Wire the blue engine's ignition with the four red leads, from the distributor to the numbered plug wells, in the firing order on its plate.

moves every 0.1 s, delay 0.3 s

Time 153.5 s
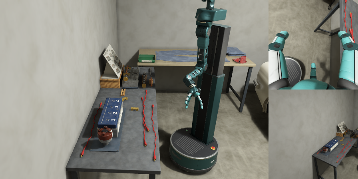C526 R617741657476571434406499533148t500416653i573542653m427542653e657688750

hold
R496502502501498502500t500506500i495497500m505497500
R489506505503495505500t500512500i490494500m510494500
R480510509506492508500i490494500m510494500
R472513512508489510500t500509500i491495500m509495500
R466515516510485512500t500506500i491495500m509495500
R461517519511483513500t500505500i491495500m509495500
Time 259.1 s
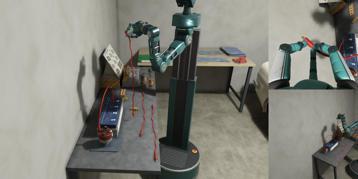C526 R488592659433547557517585450015t500473652i509505650m491505650e543643632

Rt500498500
Rt500496500
Rt500496501
Rt500496501
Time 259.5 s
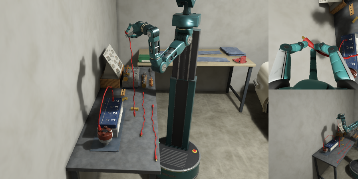C526 R488592659433547557517585450015t500473652i509505650m491505650e543643632

Rt500499501
Rt500501500
Rt500502500
Rt500502500
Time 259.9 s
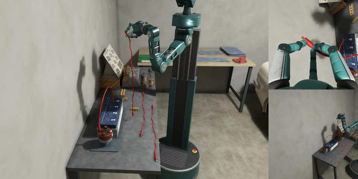C526 R488592659433547557517585450018t500469653i509505650m491505650e543643632

Rt500504499
Rt500505499
Rt500505498
hold
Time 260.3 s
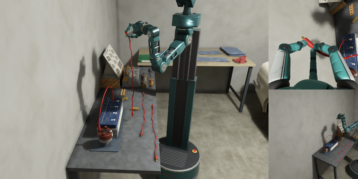C526 R488592659433547557517585450017t500470653i509505650m491505650e543643632

Rt500501499
Rt500498500
Rt500495501
Rt500493502
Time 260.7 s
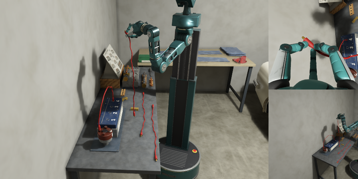C526 R488592659433547557517585450014t500475651i509505650m491505650e543643632

Rt500493503
Rt500496502
Rt500501500
Rt500504499
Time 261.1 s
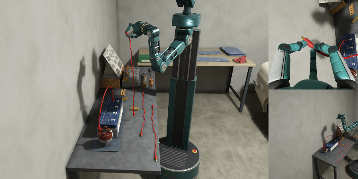C526 R488592659433547557517585450018t500468653i509505650m491505650e543643632

hold
Rt500504499
Rt500505498
Rt500506498
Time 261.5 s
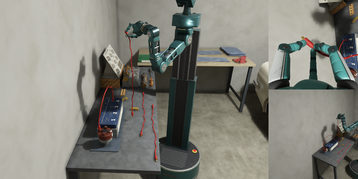C526 R488592659433547557517585450018t500469653i509505650m491505650e543643632

Rt500505498
Rt500503499
Rt500499500
Rt500496501
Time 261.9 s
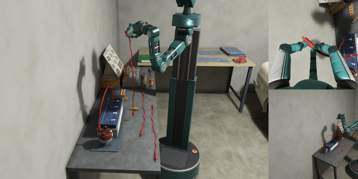C526 R488592659433547557517585450014t500474651i509505650m491505650e543643632

Rt500493502
Rt500491503
Rt500492503
Rt500498501
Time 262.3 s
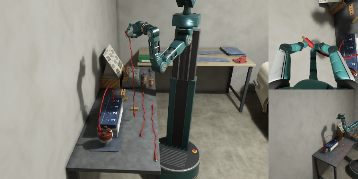C526 R488592659433547557517585450016t500472652i509505650m491505650e543643632

Rt500503499
Rt500505498
Rt500504499
hold
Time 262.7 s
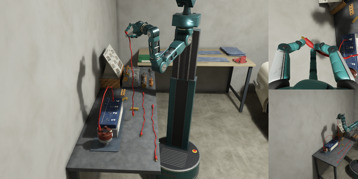C526 R488592659433547557517585450020t500465654i509505650m491505650e543643632

Rt500503500
Rt500504499
Rt500505498
Rt500505498
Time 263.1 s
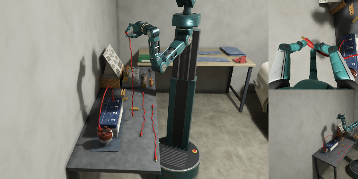C526 R488592659433547557517585450017t500470653i509505650m491505650e543643632

Rt500503499
Rt500500499
Rt500497501
Rt500494502
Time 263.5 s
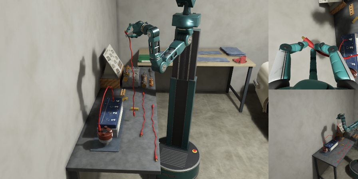C526 R488592659433547557517585450014t500474651i509505650m491505650e543643632

Rt500493503
Rt500493502
Rt500497501
Rt500501500
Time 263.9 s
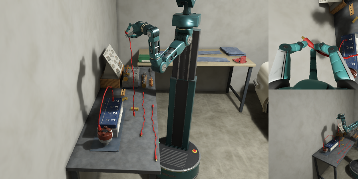C526 R488592659433547557517585450016t500471652i509505650m491505650e543643632

Rt500504499
hold
Rt500505498
Rt500506497
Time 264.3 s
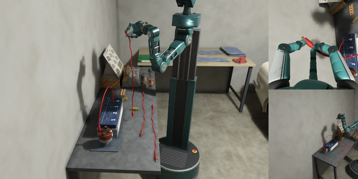C526 R488592659433547557517585450018t500468654i509505650m491505650e543643632

Rt500507497
hold
Rt500502500
Rt500498502
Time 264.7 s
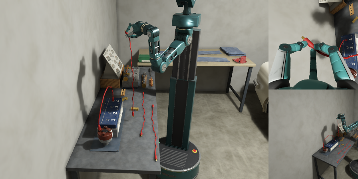C526 R488592659433547557517585450015t500473651i509505650m491505650e543643632

Rt500494504
Rt500491504
Rt500490503
hold
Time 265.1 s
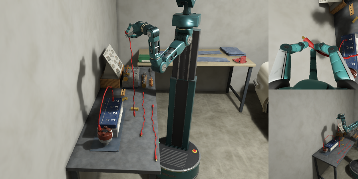C526 R488592659433547557517585450014t500475651i509505650m491505650e543643632

Rt500498499
Rt500504497
Rt500505498
Rt500505499
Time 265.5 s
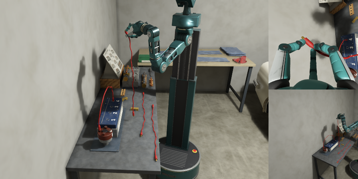C526 R488592659433547557517585450021t500464655i509505650m491505650e543643632

hold
hold
Rt500503499
Rt500503499
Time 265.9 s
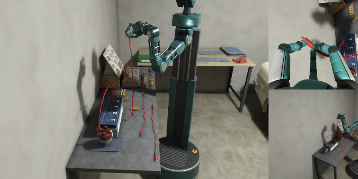C526 R488592659433547557517585450017t500469653i509505650m491505650e543643632

Rt500504499
hold
hold
Rt500501500
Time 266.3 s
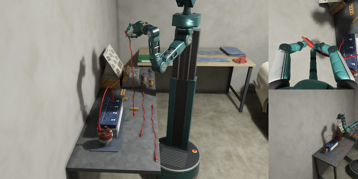C526 R488592659433547557517585450016t500472652i509505650m491505650e543643632

Rt500498500
Rt500496500
Rt500495501
Rt500495501
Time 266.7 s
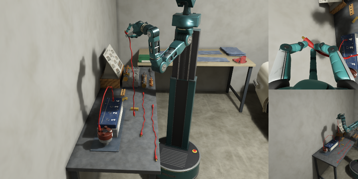C526 R488592659433547557517585450015t500473652i509505650m491505650e543643632

Rt500498501
Rt500501500
Rt500502500
Rt500502500
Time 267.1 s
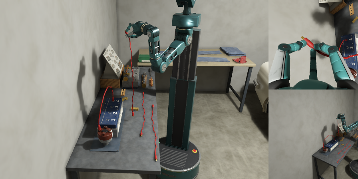C526 R488592659433547557517585450018t500468653i509505650m491505650e543643632

Rt500503499
Rt500504499
Rt500505499
Rt500505499
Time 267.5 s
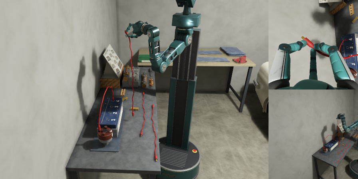C526 R488592659433547557517585450017t500470653i509505650m491505650e543643632

Rt500503499
Rt500501500
Rt500497500
Rt500494501
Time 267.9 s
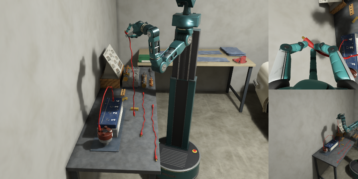C526 R488592659433547557517585450014t500474652i509505650m491505650e543643632

Rt500492501
Rt500493501
Rt500498501
Rt500502500
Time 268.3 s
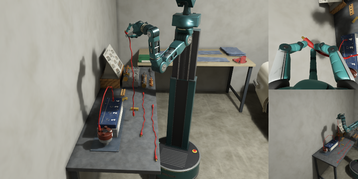C526 R488592659433547557517585450016t500471652i509505650m491505650e543643632

Rt500504500
hold
Rt500502500
Rt500503499
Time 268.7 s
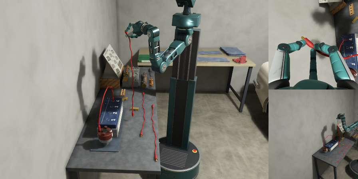C526 R488592659433547557517585450018t500468653i509505650m491505650e543643632

Rt500504499
Rt500505498
Rt500505499
Rt500503499
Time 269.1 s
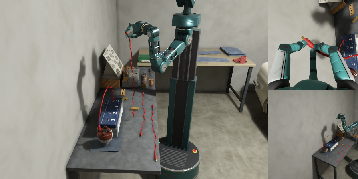C526 R488592659433547557517585450017t500470652i509505650m491505650e543643632

Rt500500501
Rt500497501
Rt500494501
Rt500492501
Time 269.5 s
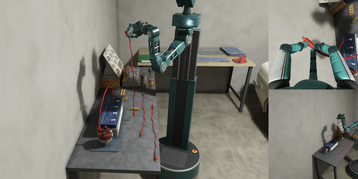C526 R488592659433547557517585450014t500475651i509505650m491505650e543643632

Rt500492501
Rt500496500
Rt500502500
Rt500505500
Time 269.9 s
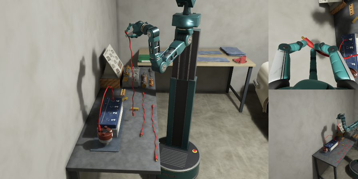C526 R488592659433547557517585450018t500468653i509505650m491505650e543643632

hold
hold
Rt500503499
Rt500504498
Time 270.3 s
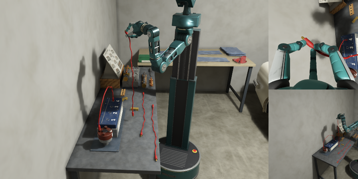C526 R488592659433547557517585450018t500469653i509505650m491505650e543643632

Rt500505498
hold
hold
Rt500500501
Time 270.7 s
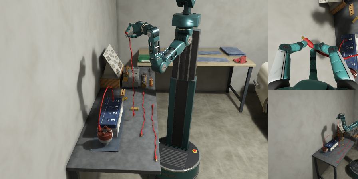C526 R488592659433547557517585450016t500472652i509505650m491505650e543643632

Rt500497501
Rt500495502
Rt500494502
Rt500494501
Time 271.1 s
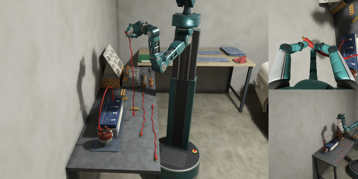C526 R488592659433547557517585450014t500474652i509505650m491505650e543643632

Rt500497500
Rt500501499
Rt500503499
hold
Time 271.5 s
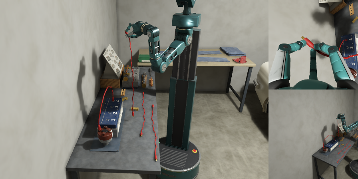C526 R488592659433547557517585450019t500467653i509505650m491505650e543643632

Rt500502500 B502500501
Rt500502500 B508500505
Rt500502500 B519500512
Rt500503500 B531501521
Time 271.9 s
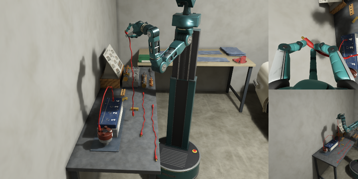C526 R488592659433547557517585450017t500469652i509505650m491505650e543643632

R499501493t500504499 B541501528
Rt500504499 B551502533
R500501493 B559502537
Rt500501499 B565502543
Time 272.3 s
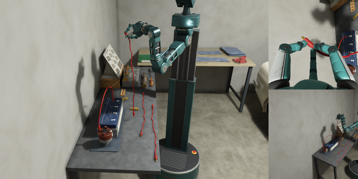C526 R487592648430547554519585450016t500471653i509505650m491505650e543643624

Rt500499499 B568503545
Rt500496500 B571503547
Rt500495501 B571503546
Rt500495502 B570503545
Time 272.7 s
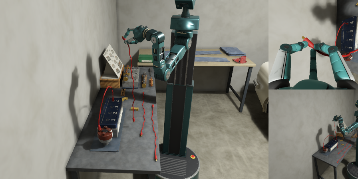C526 R487592611425547546524585453015t500474652i509505650m491505650e545643596

Rt500498501 B566503544
Rt500501500 B561502539
Rt500502500 B553502534
Rt500502500 B545502529
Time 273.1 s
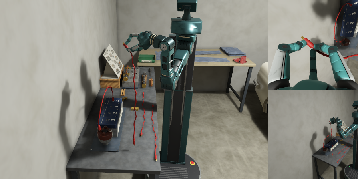C526 R492592568419547536530585457018t500468653i509505650m491505650e551643562

Rt500502500 B534501523
Rt500503499 B523501513
R499499505t500504499 B511501506
Rt500505499
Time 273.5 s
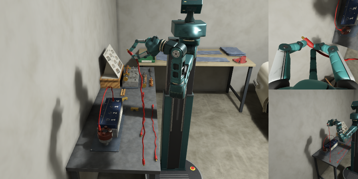C526 R500592538416547528534585460017t500470653i509505650m491505650e560643536

Rt500504499
Rt500502499
Rt500499500
R501500497t500496500
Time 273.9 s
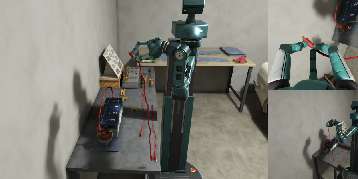C526 R501592533416547527535585461015t500474652i509505650m491505650e562643529

Rt500493501
Rt500492501
Rt500494502
Rt500500501
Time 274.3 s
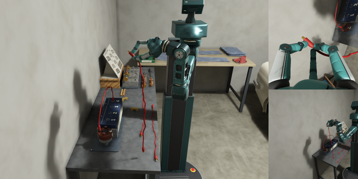C526 R501592533416547527535585460015t500472652i509505650m491505650e562643529

Rt500504500
B500500500
hold
Rt500503499
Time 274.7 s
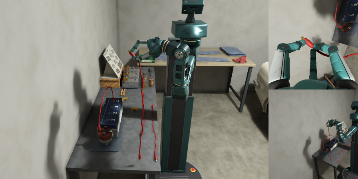C526 R501592534416547527535585460019t500467653i509505650m491505650e562643529

Rt500504499
Rt500505498
Rt500505499
hold
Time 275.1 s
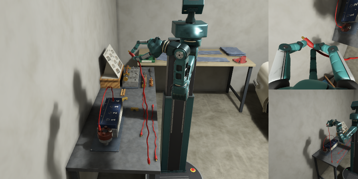C526 R501592533416547527535585461017t500470652i509505650m491505650e562643529

Rt500501500
Rt500497501
Rt500494501
Rt500492502
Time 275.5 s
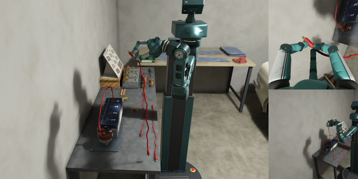C526 R501592533416547527535585460014t500475651i509505650m491505650e562643529

Rt500492501
Rt500495501
Rt500501500
Rt500504499
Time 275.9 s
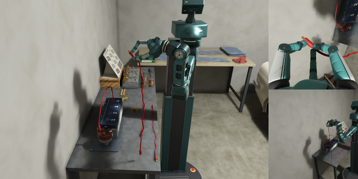C526 R501592533416547527535585460018t500468653i509505650m491505650e562643529

Rt500505499
hold
hold
Rt500502500
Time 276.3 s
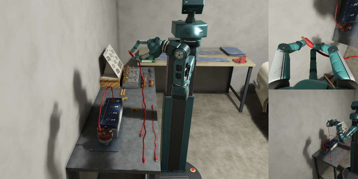C526 R501592533416547527535585460018t500468653i509505650m491505650e562643529

Rt500503500
Rt500504500
hold
Rt500502499
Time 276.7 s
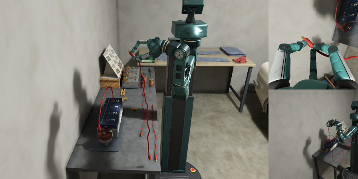C526 R501592533416547527535585460017t500470652i509505650m491505650e562643529

Rt500500499
Rt500499499
Rt500497499
R499502503501501499500t500496500
